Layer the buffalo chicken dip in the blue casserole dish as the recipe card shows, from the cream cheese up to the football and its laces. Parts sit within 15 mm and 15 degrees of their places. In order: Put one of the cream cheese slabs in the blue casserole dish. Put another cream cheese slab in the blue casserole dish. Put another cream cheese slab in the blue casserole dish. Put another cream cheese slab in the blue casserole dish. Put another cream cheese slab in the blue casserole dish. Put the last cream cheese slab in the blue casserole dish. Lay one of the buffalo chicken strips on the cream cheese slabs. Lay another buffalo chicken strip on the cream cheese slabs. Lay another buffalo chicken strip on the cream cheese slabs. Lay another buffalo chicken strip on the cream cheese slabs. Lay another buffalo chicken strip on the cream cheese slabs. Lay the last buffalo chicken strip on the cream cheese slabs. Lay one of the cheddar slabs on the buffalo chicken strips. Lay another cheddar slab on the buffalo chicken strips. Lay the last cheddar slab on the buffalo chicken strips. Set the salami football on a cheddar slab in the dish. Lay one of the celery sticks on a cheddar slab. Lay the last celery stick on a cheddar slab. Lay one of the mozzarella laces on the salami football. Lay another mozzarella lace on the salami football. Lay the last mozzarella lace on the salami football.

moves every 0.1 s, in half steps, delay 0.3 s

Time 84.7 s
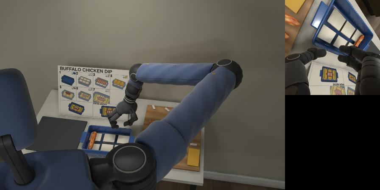C544 R470806511469594488412467465033t500472659i515527660m485527660e575679463

R596502528507462489500
R597502526507464489500
R595504526507464489500
R591510525508464492500e504490501
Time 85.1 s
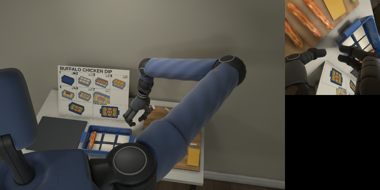C544 R491807518479597485424475440033t500472659i515527660m485527660e577674462

R583518523508468494500e502492500
R558524515506478493500e495504503
R529522507505488495500
R510512500
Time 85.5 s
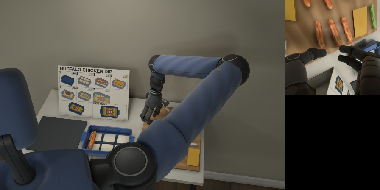C544 R510808523488598485439481423033t500472659i515527660m485527660e579672460

hold
hold
hold
R499512498
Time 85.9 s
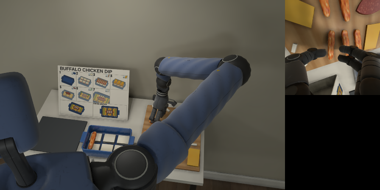C544 R521814526493599488451486414033t500472659i515527660m485527660e580672460

R497526497
R497538497
R497544497t500506500i500496500m500496500
R497534497i500495500m500495500
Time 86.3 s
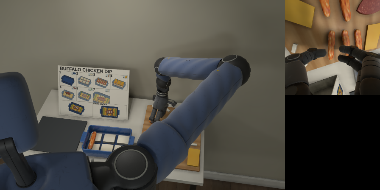C544 R521814526493599488451486414033t500472659i515527660m485527660e579673460

R497520497t500506500i500495500m500495500
R499506496500500500500i500495500m500495500
Rt500502500i500495500m500499500
Rt500499499i500499499m500499499
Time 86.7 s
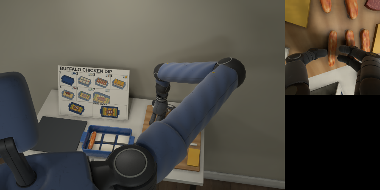C544 R520823526493599488451486414029t500474659i515526660m485525660e577677462

Rt500502497i500497498m500496498
Rt500506496i500495497m500494497
Rt500507496
Rt500508497i500493498m500493498
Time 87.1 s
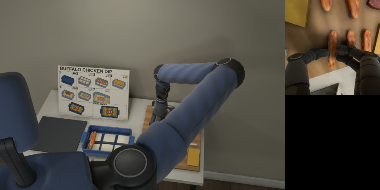C544 R520825526493599488451486414022t500477659i515521660m485522660e576678462

R499492498
R499488498t500508497
R499480498m500493498
R497458497t500509496i500493497
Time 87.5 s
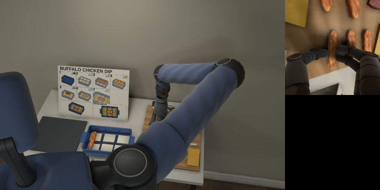C544 R520825526493599488451486414020t500478657i515520659m485520659e576678462

R493436494502504499500e512472493
R479424485507512496500
R465426473510522494500
R456444467510528492500
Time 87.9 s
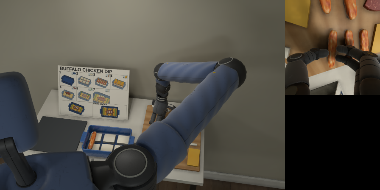C544 R520821526493599488451486414019t500478658i515520660m485520660e578676461

R452466466511532490500
R450486466511532488500e485498513
R448496465511532488500e477496521
R448500465509532488500e467504529
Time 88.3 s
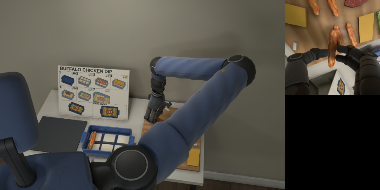C544 R514806522496600496438494422019t500478658i515520660m485520660e583670457

R449500464509532486500e456508537
R449500464509532486500
R448502465508532485500
R450504466506532485500
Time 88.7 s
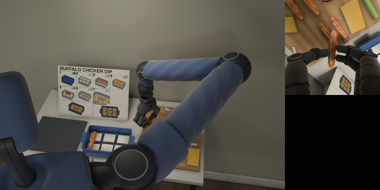C544 R503805515505600504420507440019t500478658i515520660m485520660e578670461

R448502465506534485500
R447500465506534483500
R448500465504532482500
R448502465502532482500
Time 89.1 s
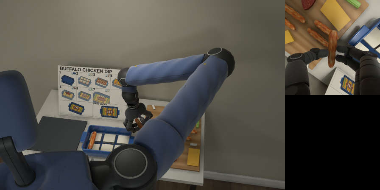C544 R493806508518598507409519462019t500478658i515520660m485520660e566671471

R450502466502534482500
R448502467500534482500
R450502468500532484500
R457500474499526485500
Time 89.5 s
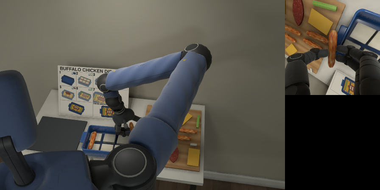C544 R482807501531595504406532487019t500478658i515520660m485520660e546674482

R470500479498520489500
R484498488497512493500
R495496495499504498500e430414510
hold
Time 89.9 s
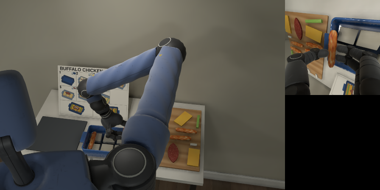C544 R473808495542591497409542507019t500478658i515520660m485520660e523672490

hold
Rm500492497
R500500500
R500512500
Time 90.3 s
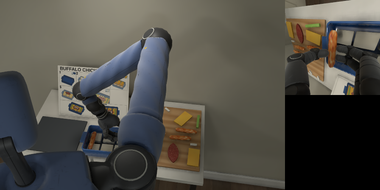C544 R470808493545589493412546513019t500478658i515520660m485520660e510661492

R500524498
R499534496
R499538498502500500500
R499532498
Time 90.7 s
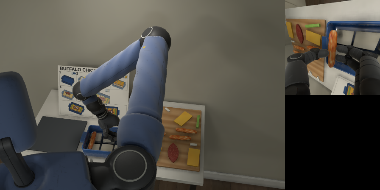C544 R470810493545589493412546513019t500478658i515520660m485519660e510661492

R499520496t500507497i500495498m500494497
Rt500502499i500498499m500498499
R499496498t500499500i500501500m500501500
Rt500498500i500502500m500502500
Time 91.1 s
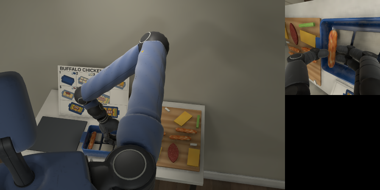C544 R470818493545589493412546513019t500478658i515520660m485519660e508667493

Rt500497500i500503500m500503500
hold
hold
Ri500501500m500502500
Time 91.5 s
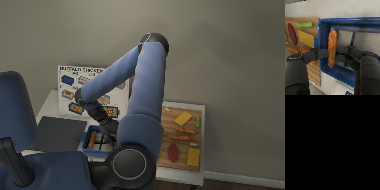C544 R470819493545589493412545513022t500476659i515521660m485521660e508668493

R499494498i500501500
R496480499e498488500
R498466500500502502500e507474497
R518460500501512504500e547474490
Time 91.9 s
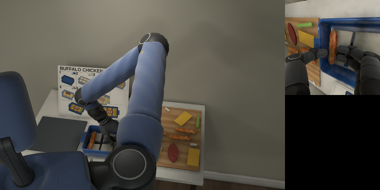C544 R470819493545589493412545513026t500475658i515523660m485523660e508668493

R542460504502524509500t500498500i500502500m500502500e587478481
R560470506503530513500
R564482507503534513500
R564490507503536513500
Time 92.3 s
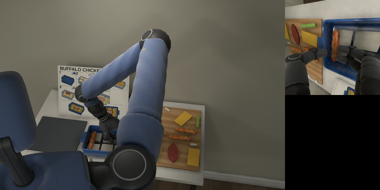C544 R471813494543590492412544517027t500474658i515524660m485524660e513663492

R564492507506536512500
R565492505507534512500e608502451
R565492505507534512500e602502448
R565494505509536512500e599508443
